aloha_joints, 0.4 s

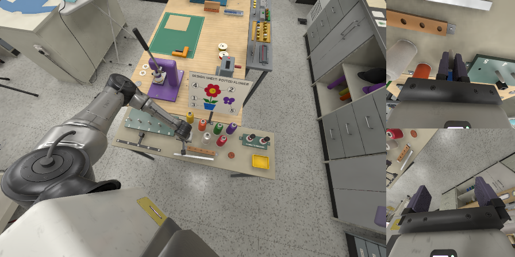R joints 132 71 -113 123 -69 98 -129, 384 -347 603, 0 0 -100, 0 -100 0, 94. L joints 57 45 -111 106 49 -58 106, 351 221 101, 0 0 -100, -46 89 0, 12. Torso joints 669. Base. Head 39 69. Camera 203 35 894, 28 23 -93, 63 -77 0
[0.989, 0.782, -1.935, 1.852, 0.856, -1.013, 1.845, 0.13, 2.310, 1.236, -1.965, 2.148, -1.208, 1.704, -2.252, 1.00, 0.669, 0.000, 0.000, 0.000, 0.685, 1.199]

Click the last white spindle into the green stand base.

[1.027, 0.966, -1.975, 1.805, 0.939, -0.875, 1.625, 0.00, 2.310, 1.236, -1.965, 2.149, -1.208, 1.705, -2.252, 1.00, 0.669, 0.000, 0.000, 0.000, 0.684, 1.199]
